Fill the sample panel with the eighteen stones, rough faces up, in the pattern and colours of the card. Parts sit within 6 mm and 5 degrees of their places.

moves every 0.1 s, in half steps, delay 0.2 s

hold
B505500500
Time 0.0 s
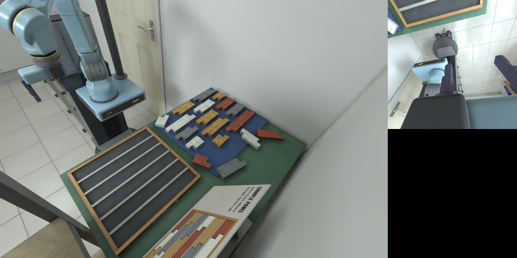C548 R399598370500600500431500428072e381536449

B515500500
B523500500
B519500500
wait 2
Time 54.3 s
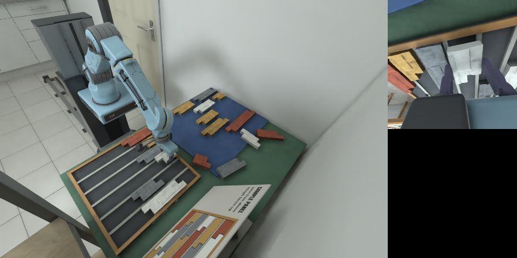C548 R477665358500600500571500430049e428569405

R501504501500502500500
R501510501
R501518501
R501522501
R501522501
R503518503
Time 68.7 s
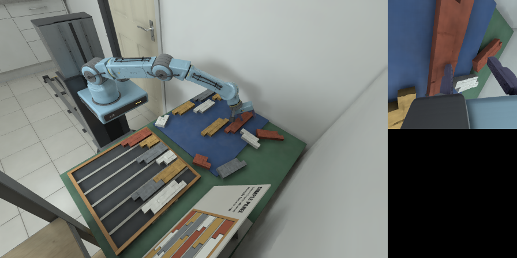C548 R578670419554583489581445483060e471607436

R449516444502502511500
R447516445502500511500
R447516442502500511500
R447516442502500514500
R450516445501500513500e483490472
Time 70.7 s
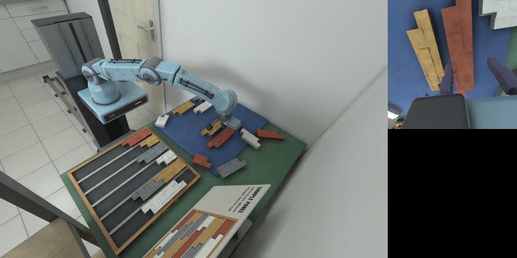C548 R548664399518597518574499432060e464604420

hold
R500502500
hold
hold
hold
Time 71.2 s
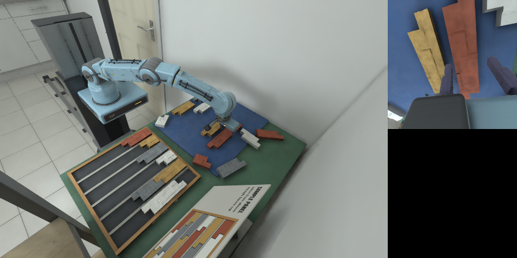C548 R548666400518597519573500432060e464604420

R503512503
R504524507501500501500
R503530506
R501524501
R500518500
R500512500
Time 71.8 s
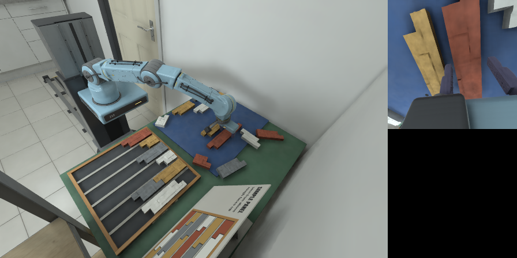C548 R549671400517597519573500432060e465607420

R500506500
hold
hold
R500500500500500500483
hold
hold
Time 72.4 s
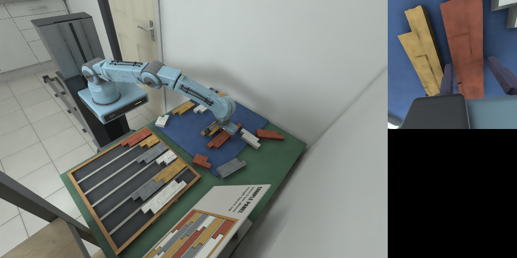C548 R549673401517597519573500432060e465608420

hold
hold
hold
R500498500500500500490
R500484500
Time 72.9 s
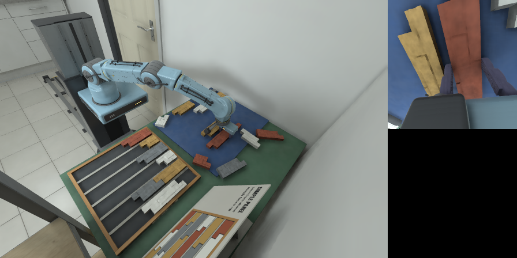C548 R549673400517597519573500432049e465608420

R499464499500502500500
R489442488499518499500
R474432475499538499500
R451448455500554500500
R435472440500564500500
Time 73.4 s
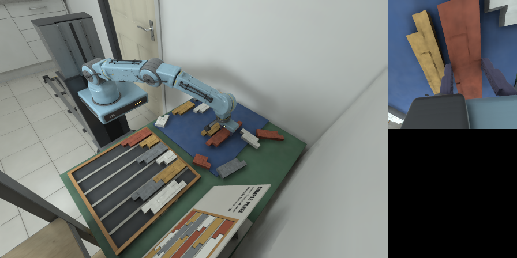C548 R547664399519597517566500425049e461598420

R427490432500572500500
R421494429499580501500
R420498427499584501500
R424498432500582500500
R424498432500584500500
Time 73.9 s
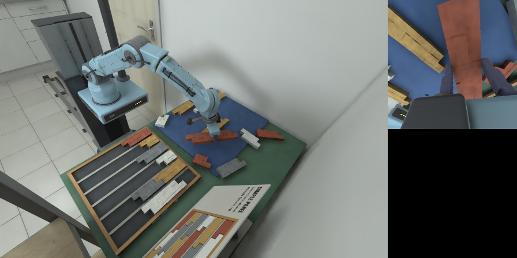C548 R529659382526597502506500400049e449578419

R426498434499582501500
R428500436499582501500e505488523
R426500434500584500500
R426498437500582500500
R426498437501582501500
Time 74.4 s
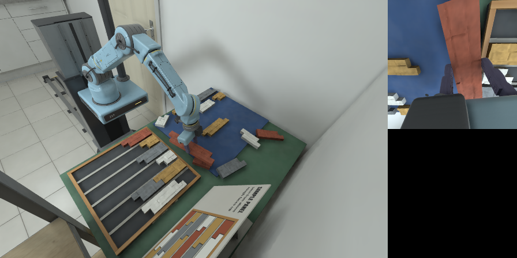C548 R508659363519597483432500426049e446572423

R422500436501584501500
R425500436499582501500
R421500434499582501500
R418498431500582500500
R410500428501582501500
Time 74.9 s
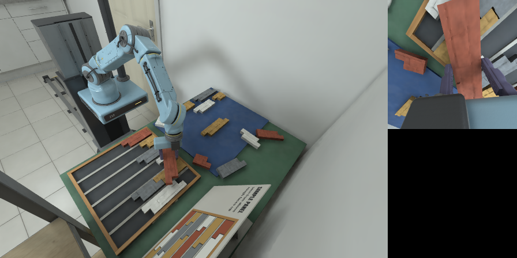C548 R487659345502597474400500495049e449576422

R410502428501580501500
R419508436500570500500
R436518448500552500500
R462524470500532500500
R484526485
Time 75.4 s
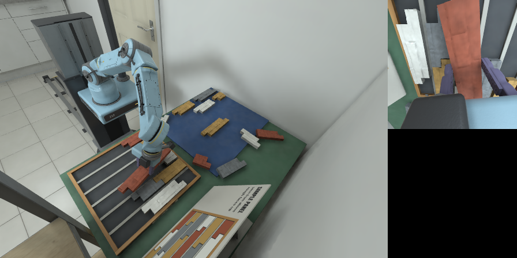C548 R465660327484597480422500562049e449587410

R497518497499502501500
R500508500
hold
hold
R493498495500502500500
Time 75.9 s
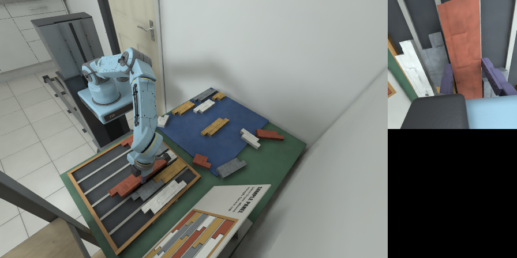C548 R461665324482597481428500570049e450590408

R489500491
R492504494
R497510500
R500518503
R499524501
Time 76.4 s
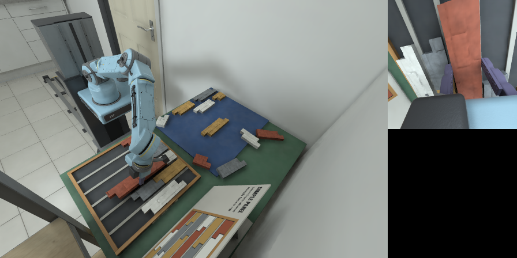C548 R460666323482597481429500570049e449591407

R503522503
R503518503
R503510503
R501506501
hold
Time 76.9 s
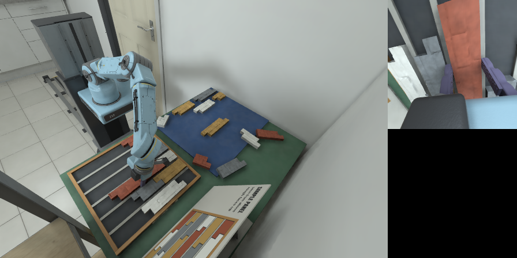C548 R460671323482597481429500570049e450593407

R500502500
hold
hold
R500504500501500501514
R500504500501500501511
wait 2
R500490500
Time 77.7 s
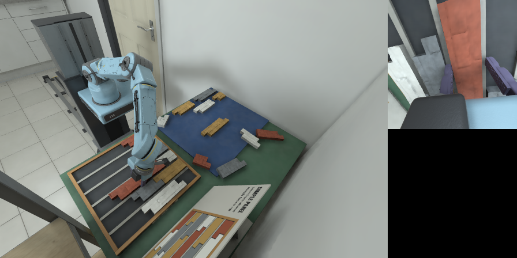C548 R460672323481597482429499570060e450594406

R500474500
R508458509500500497500
R524446524
R549452545503500497500e515478540
R572472564504500496500
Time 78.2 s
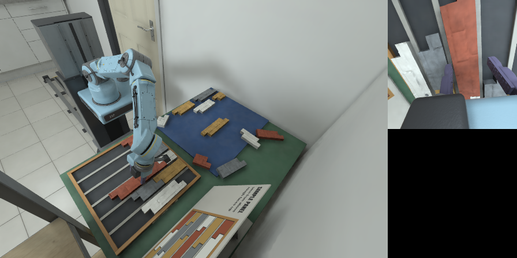C548 R462664325483597482429500570060e450589409

R584492577506500495500
R587500580506498495500
R588500582506498495500
R588500582506500495500
R588500582506500495500
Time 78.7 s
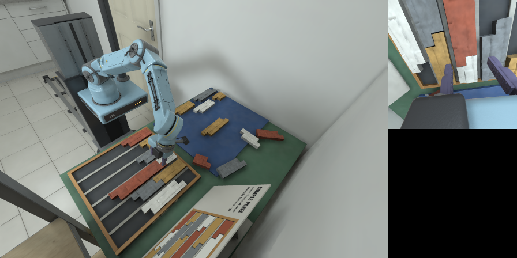C548 R484660345487598487428500570060e457587423

R587502580506498495500
R586502579506498495500
R587500580507498493500
R587500580507498493500
R586500579506498495500
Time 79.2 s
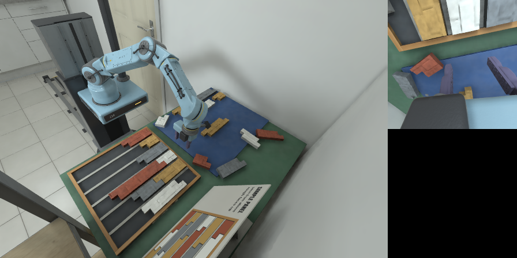C548 R508660368492599492428500569060e463589434

R587500580506498495500
R587502580506500495500
R586502579506500495500
R586502579505498493500
R579506571503498494500
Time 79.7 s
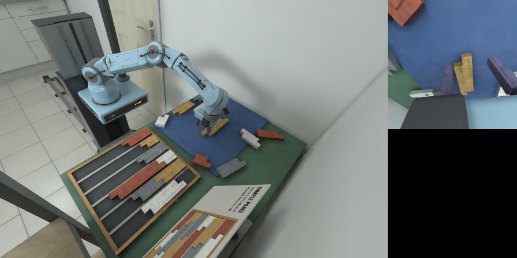C548 R531660390497600498427499569060e469597440

R563516557504500496500
R541526536
R521528516
R507522505
R500512500
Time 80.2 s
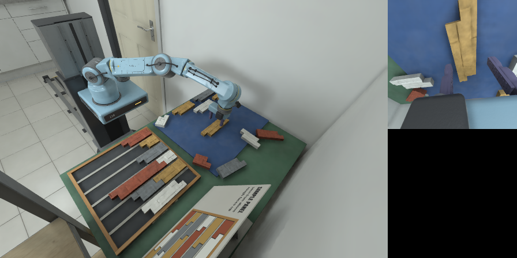C548 R545665403500600500427500568060e473609440

hold
hold
hold
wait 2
R501512499
R501524499
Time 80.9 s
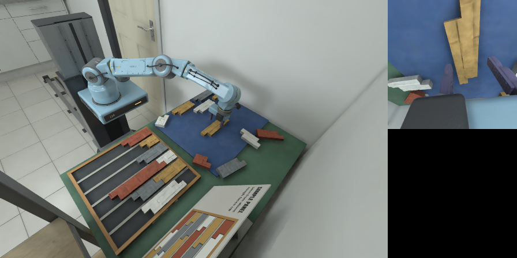C548 R545666403500600500427500568060e473610441

R500530497
R500526500
R500518500
R500512500
hold
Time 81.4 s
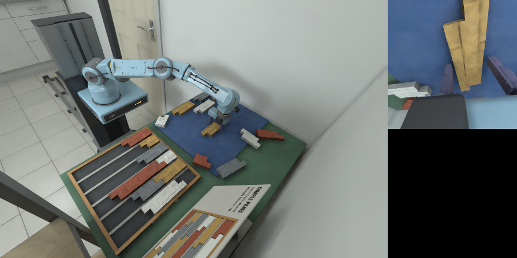C548 R546673403500600500427500568060e474612441

hold
hold
hold
R500500500499500499483
hold
hold
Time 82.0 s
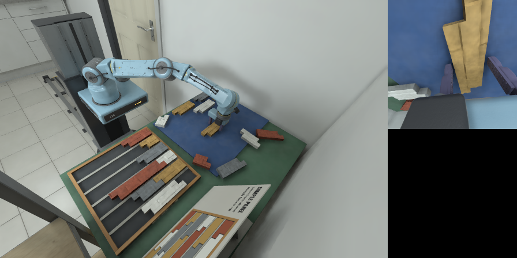C548 R546673403500600500427500568057e474612441

hold
hold
hold
R500498500500498500490
R500484500
R499464499500500500500
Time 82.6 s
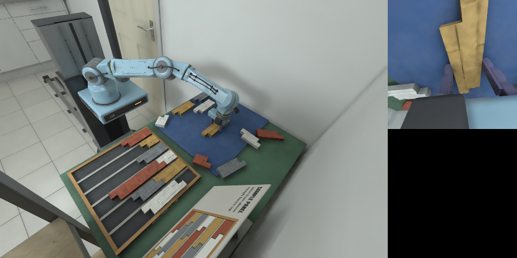C548 R546673403500600500427500568049e474612442

R488442492
R475432482
R452448465e483440511
R430472450
R415486440
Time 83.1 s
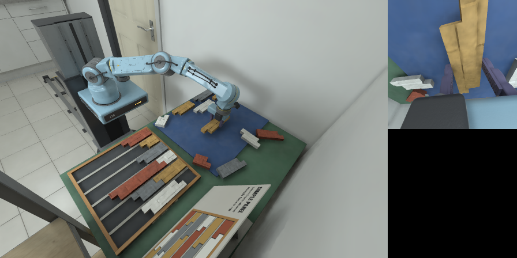C548 R542661400501600500426501568049e471601442

R407494434501502501500
R405500432
R407500434
R407498434
R405498432
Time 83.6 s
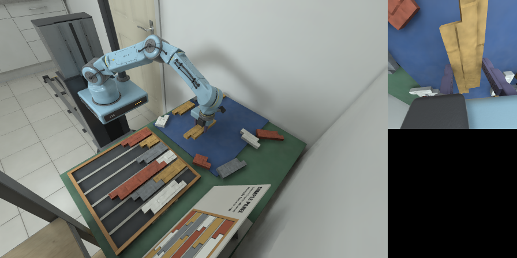C548 R518659383501600500427500568049e463585439

R405498432
R405498432499502501500
R405500432e472482463
R405500432e471486459
R404500431e467488452
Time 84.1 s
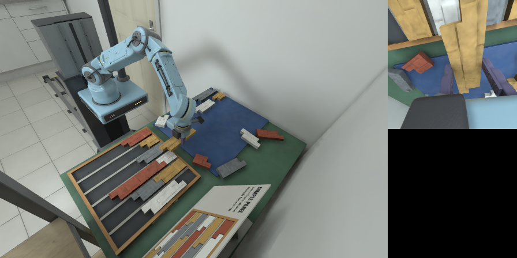C548 R492659364500600500427500569049e454578429

R404498431500502500500e464490449
R407498431e463494450
R405498432
R405500432
R405500432
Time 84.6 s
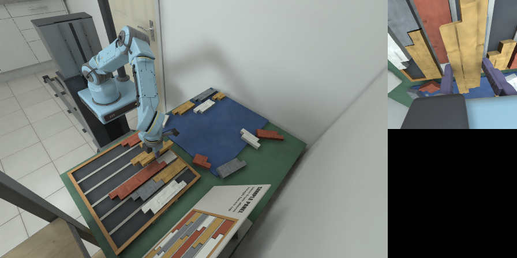C548 R467659345500600499428501569049e444575416

R416510441
R436520453500502500500
R463526471
R484528488
R497520500
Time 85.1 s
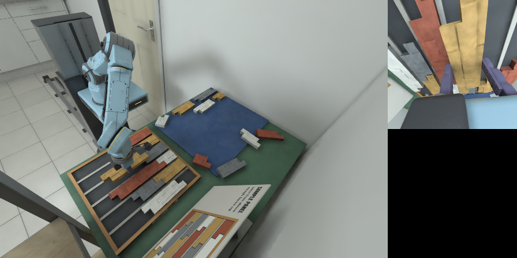C548 R446662330501600500429501570049e436578403

R500508500
hold
hold
R501504501
R501510501501500501500
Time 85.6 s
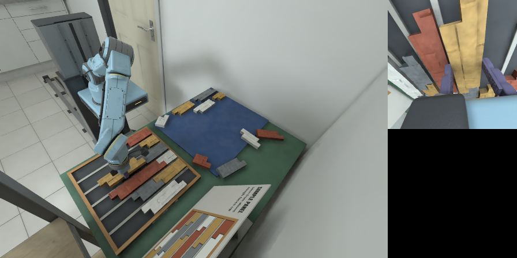C548 R445665329500600500429501570049e436579402

R501518501
R500522503
R500522503
R503518503
R501512501
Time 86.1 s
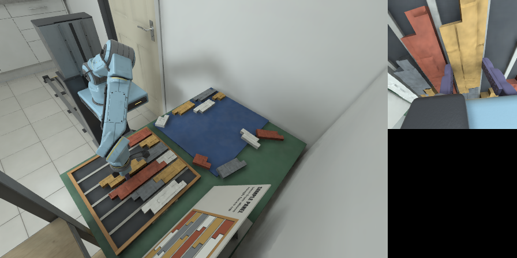C548 R445670329500600500429500570049e437582402

R501506501
hold
hold
R500502500500500500515
R500502500500500500511
hold
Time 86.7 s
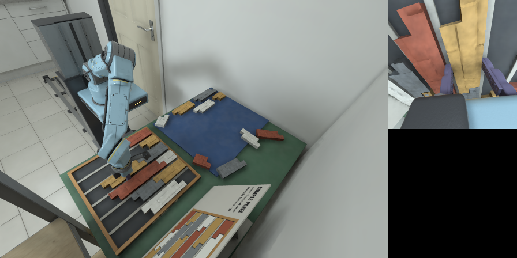C548 R445672330500600500429500570049e438582401

hold
R499492501
R500476500
R511460503500506500500
R532448508501516499500
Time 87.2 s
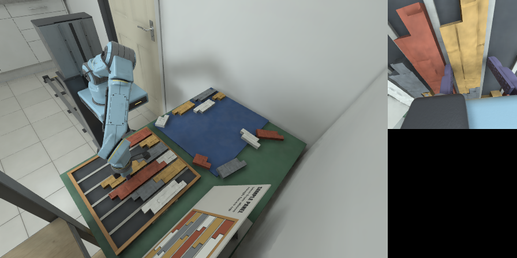C548 R445671330500600500429500570060e437581402

R560456515503526494500
R587474521506538492500
R607490525506546492500
R612500528505550490500
R609500527505552487500
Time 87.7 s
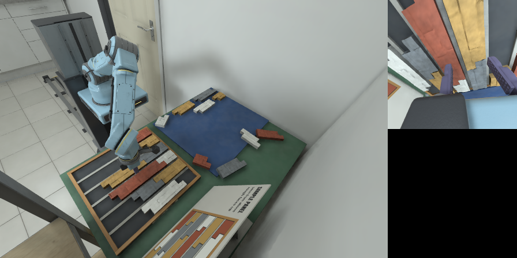C548 R460661334505600503448500585060e443582408

R609500525503554486500e547534528
R612500525502556487500
R612502525499554487500
R609500525499552487500
R612500525499550487500
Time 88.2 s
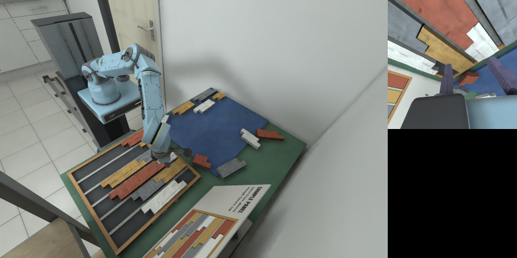C548 R491661341516599501495500600060e456591415

R601506521498542489500
R583512516496532493500
R555518509497520494500
R525522504499510496500
R507520499499502499500
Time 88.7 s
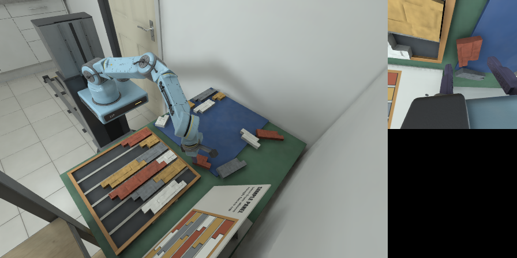C548 R517662347523597492533500594060e464602421

R503510500
hold
hold
hold
R499514499
